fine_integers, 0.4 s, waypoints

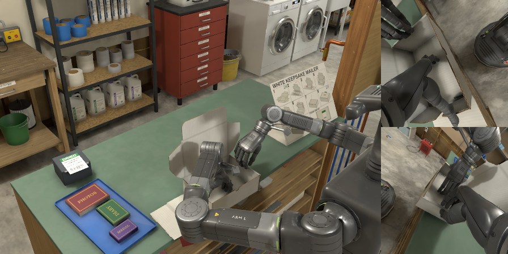R 479 -95 949, 0 5 -100, 8 100 5, 9, tips 15 40 122, 20 64 125, 4 64 125, -12 63 120, -28 64 109. L 474 100 894, -2 40 -92, -6 92 40, 96, tips 15 37 106, 21 -130 107, 3 -132 107, -13 -131 104, -31 -125 83. Base. Camera -196 867 1869, 61 -58 -54, -68 -73 1
47947,-9488,94937,1291,31350,828,873,1505,4039,12183,2026,6436,12531,380,6389,12480,-1250,6271,12028,-2751,6425,10852,47360,10030,89430,978,-30669,-6385,9600,1484,3651,10623,2079,-12990,10669,275,-13234,10725,-1261,-13085,10429,-3069,-12515,8322,0,0,0

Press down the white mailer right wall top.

47903,-10787,94911,1607,31364,975,1496,1504,3231,12383,2027,6328,12497,386,6354,12496,-1243,6388,12096,-2751,6625,10852,47277,10212,88850,1063,-30540,-6684,9577,1550,3574,10758,2065,-13027,10737,95,-13136,10857,-1253,-13083,10426,-3074,-12524,8319,-17,-6,-3
